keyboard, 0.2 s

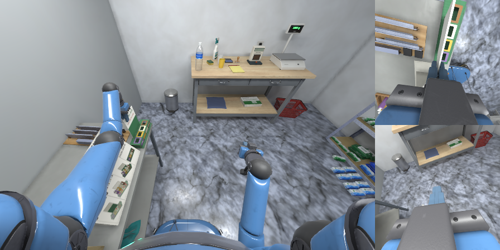R 311 571 381, 19 53 83, 97 0 -23, 0. L -406 584 588, 0 100 0, 100 0 -4, 7. Base. Camera 1601, 0 74 68, 100 0 0

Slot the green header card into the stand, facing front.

L> a1 f2 w2 x7
